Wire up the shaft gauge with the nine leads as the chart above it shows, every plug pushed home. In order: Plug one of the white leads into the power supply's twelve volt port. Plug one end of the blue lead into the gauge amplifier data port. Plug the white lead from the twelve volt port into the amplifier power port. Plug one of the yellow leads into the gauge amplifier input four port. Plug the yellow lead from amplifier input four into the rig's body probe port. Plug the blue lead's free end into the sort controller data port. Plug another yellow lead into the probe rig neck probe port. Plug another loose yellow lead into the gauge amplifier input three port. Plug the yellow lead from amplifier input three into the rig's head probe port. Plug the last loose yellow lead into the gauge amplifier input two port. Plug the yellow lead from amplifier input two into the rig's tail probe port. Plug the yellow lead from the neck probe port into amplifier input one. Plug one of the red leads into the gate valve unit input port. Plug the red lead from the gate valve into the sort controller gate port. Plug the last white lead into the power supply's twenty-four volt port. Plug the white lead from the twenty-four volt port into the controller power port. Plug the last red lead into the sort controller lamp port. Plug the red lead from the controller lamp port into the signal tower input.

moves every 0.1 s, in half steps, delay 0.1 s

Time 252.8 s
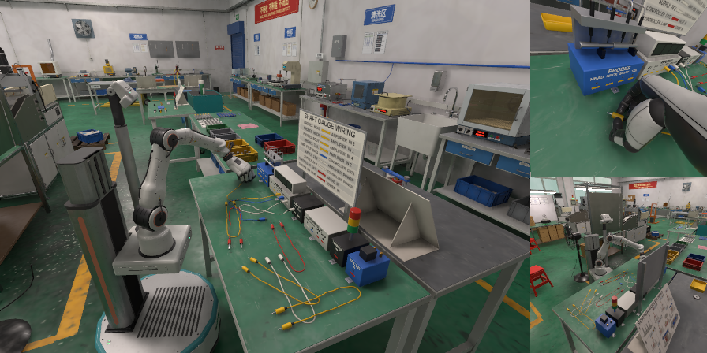C525 R471687627514596525588500452000t525550653i526580656m509562603r486557592l470556583e386590536

Rt501512496i502490495m500500495r500500496l501501496
Rt501508498i501493498r500500496l501501496
Rt500504499i500496499m500500496r500501496
Rt501505498i501495498m500500496r500501496l500501497
Rt501507497i501493496m500500496r500501496l500501497
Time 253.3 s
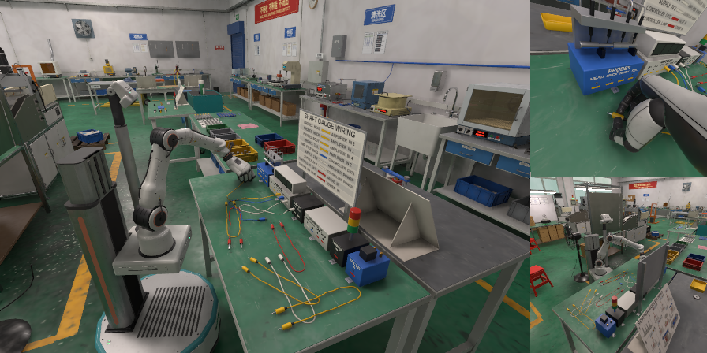C525 R471687627514596525588500452000t525551654i526579656m509562596r486557586l470557578e386590536

Rt501508497i502492496m500500496r500501496l500501497
R499496498t501510496i502490495m500500496r499501497l500501497
R499478498t501511495m500501497r499501497
R501458497500502500500t501510496i501491495m500501497r499502498l500501498
R503440492501516502500t501505498i501495497m500502498r500502498l500501498
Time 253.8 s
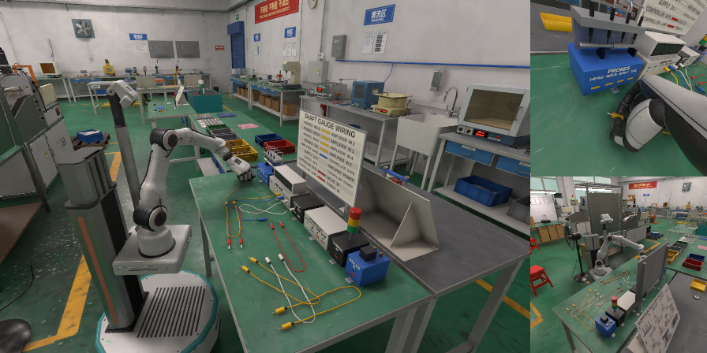C525 R471685627514596525588500452000t524551654i526579656m509563590r486559581l469559573e386589535

R504434487501532502500t501504499i501496498r500502499l500501499
R508436480500540500500t501505498r500502499
R513446473500542500500t501506497i501494497
R521466462501544502500t501508496i501493496
R528492457501544502500t501509496i501491496
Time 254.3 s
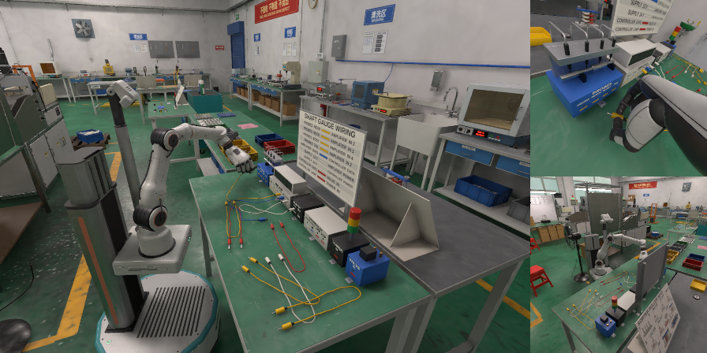C525 R473670622520596521571501430000t525551654i526579656m509564589r486561579l469560572e387591538

R528522462498544501500t502510496i502490495
R527540473498542501500t502511495i502489494
R530542489498536501500
R532532502500528500500t502512495i502488494
R529522508500516500500
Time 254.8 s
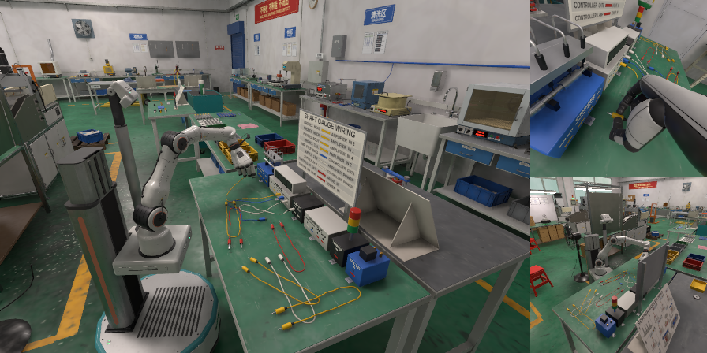C525 R482676614525596512537502407000t525551654i526579656m509564589r486561579l469560572e397600549

R523516506
R511506504
Rt502511495i502491495
R499496498501500497500t501507497i501494497
R499496498t501505498i501495498
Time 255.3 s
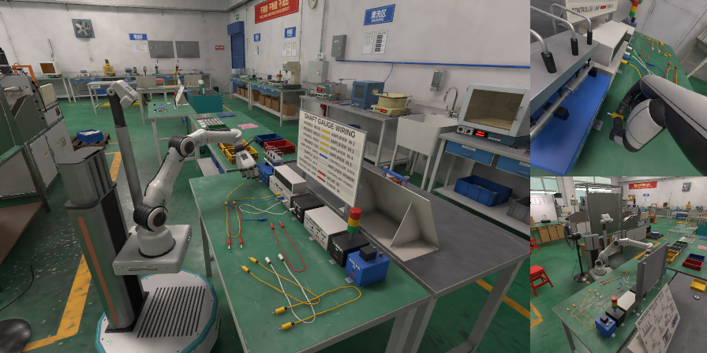C525 R486679616526596510532501405000t525551654i526579656m509564589r486561579l469560572e399603552

hold
R500496500
R510496502499500503500
R518494504
R518496504
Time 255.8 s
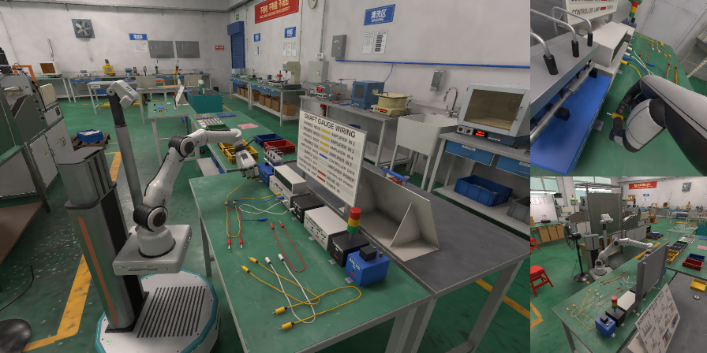C525 R487678616526596510532501405000t525551654i526579657m509564589r486561579l469560572e400603553

R513496503
R510496502
R508498503
R505498502
R504498500
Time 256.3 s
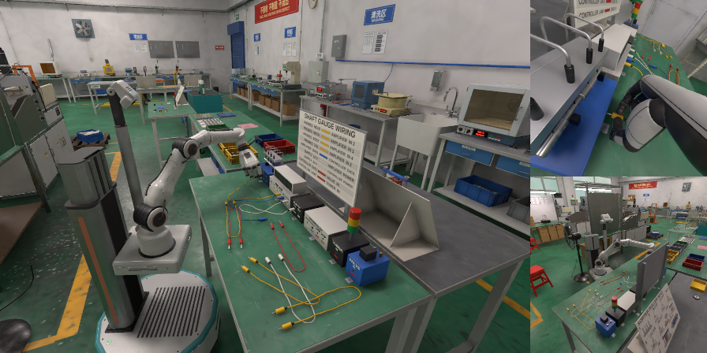C525 R491678618525596510532501405000t525551654i526579657m509564589r486561579l469560572e403607555

hold
R502498499
hold
Rt501506498i501494497
Rt501508497i501492496
R500498500500496500500t502511495i502489494
R503498501497492499500t502513494i502487493
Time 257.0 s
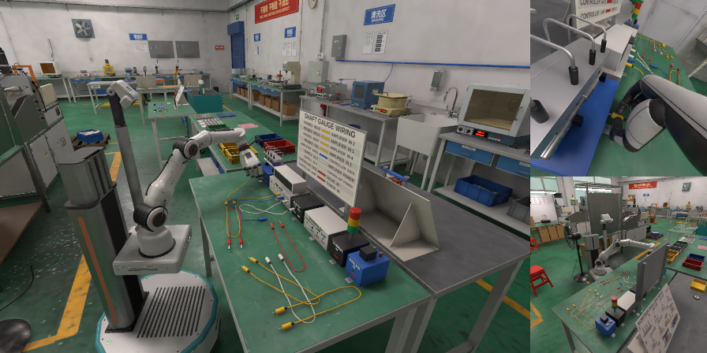C525 R492678618525596510532501405000t525551654i526579657m509564589r486561579l469560572e403607555

R504498500497488499500t503514494i503486492
R504498500497488499500t503515493
R504498500
R505498502t502514493i502485491
hold
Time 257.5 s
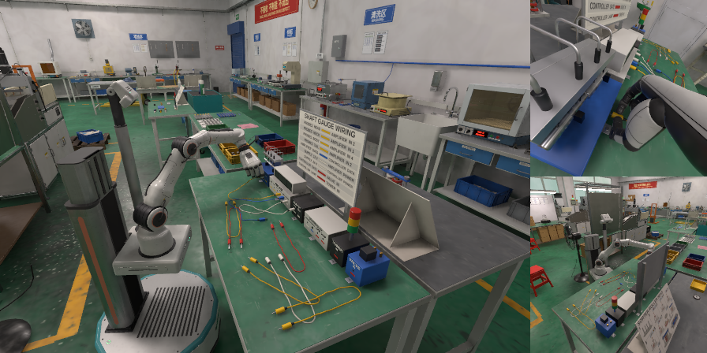C525 R493678618525596510539499408000t525552654i527579657m509564589r486561579l469560572e402606554

R503498501
R503498501
R503498501
R505498502
R508498503
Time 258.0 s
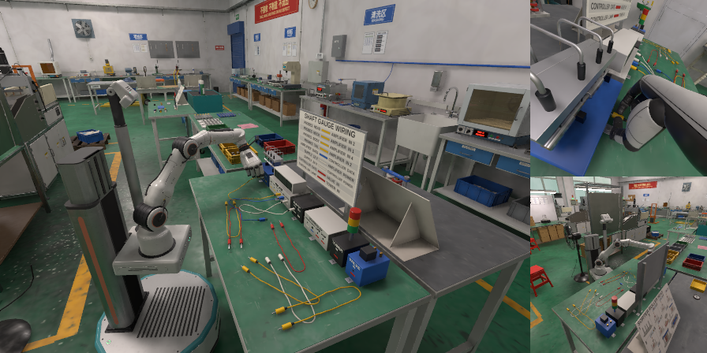C525 R493678619525596510539499408000t525552654i526579656m509564589r486561579l469560572e403606554

R511498504
R512498505
R513498504
R513498504
hold
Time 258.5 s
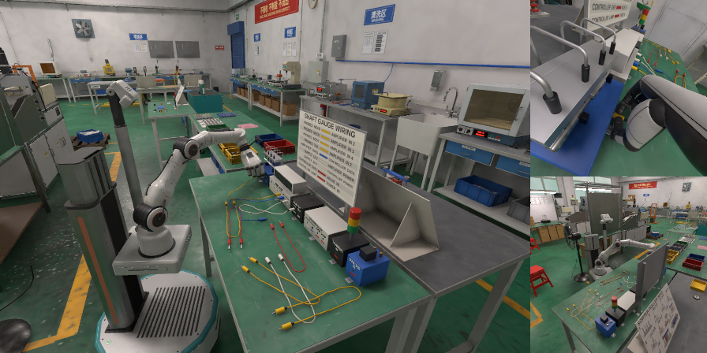C525 R495678619525596510539499408000t523553654i526579657m509564589r486561579l469560572e404608556

R506498504
hold
hold
R502498499t505513494i503486492
R496498497500500500500t503509496i502489495
R496498497t501503498i501496498
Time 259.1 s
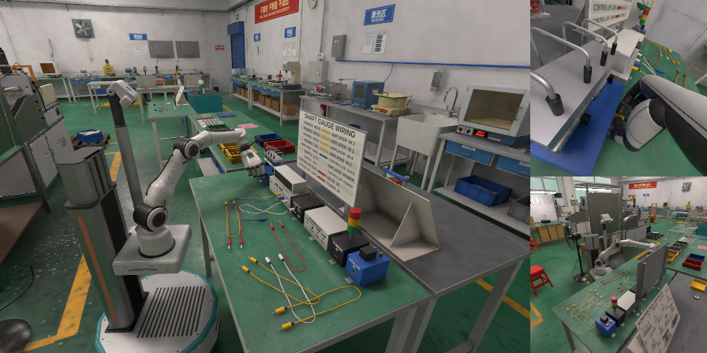C525 R494678619525596510539499408000t524552654i526579657m509564589r486561579l469560572e404608555

Rt499500500i500501500
Rt499499500
R497498499t499498500i499502500
Rt499497500i499502500
Rt500494500i499507499m500499503r500499502l500499502
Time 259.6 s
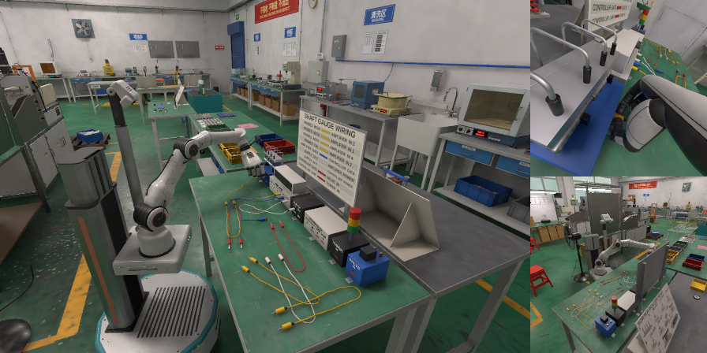C525 R494678619525596510539499408002t523550654i526582657m509564589r486561579l469560572e404607555

Ri499508499m500499508
Rm500499508r500497508l501497507
Rt501499500i500502500m500500509r500498505l502496506
R498494496m500500508r500498509l501498507
R487476493m500500503r500499507l500500504
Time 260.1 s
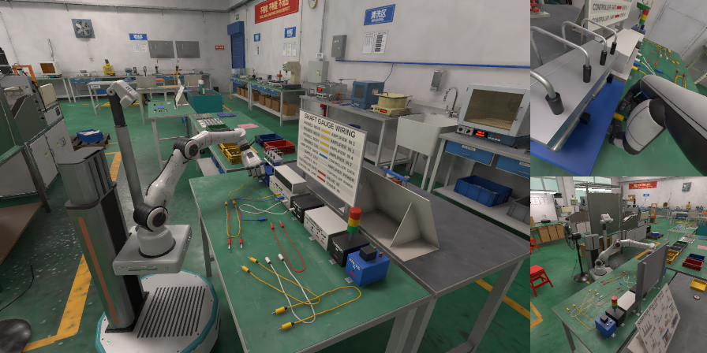C525 R494678619525596510539499408010t524545654i525589656m509563600r486558587l470555579e403607555

R476456483500502500500m499500503r500499506l500501504
R466444459499508503500m499500502
R464448433498512505500r500500502l501500502
R461466414497514508500m500500502
R456486403497516508500m500499502l501499501
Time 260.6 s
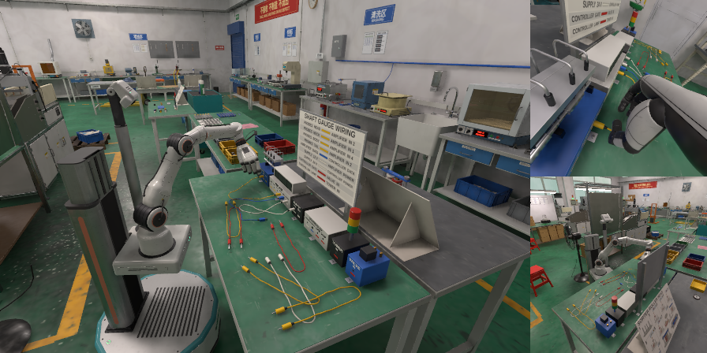C525 R486666606523597508532500405010t524545654i525589656m508562604r486557594l470556584e398597545

R454498400497516508500i500499500
R456498399496516509500
R458498398496516509500
R456500399496518509500
R456500399496518509500
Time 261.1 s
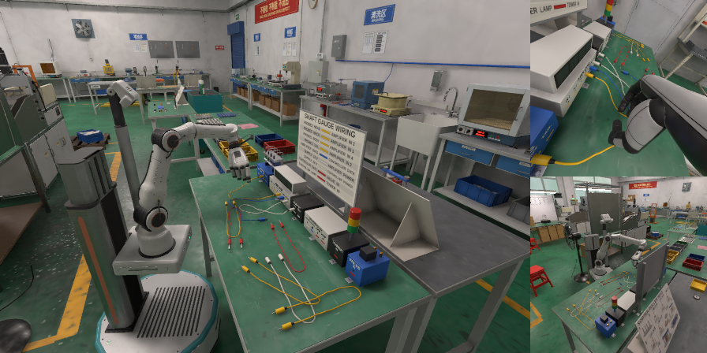C525 R474666580518598504518501402009t524545654i525589656m509561605r486557594l470555584e388587527

R456500399496516509500
R458498398496516509500
R458500403497516508500
R462504412496516506500
R469506430496512506500
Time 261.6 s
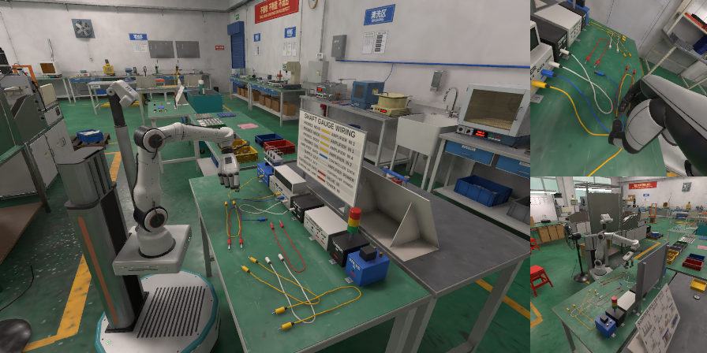C525 R462666554512599502505501400009t524545654i525589656m509561605r486557594l470555584e378582512

R480514452496508506500
R489518470497506504500
R495512485496504502500
R497504495
hold
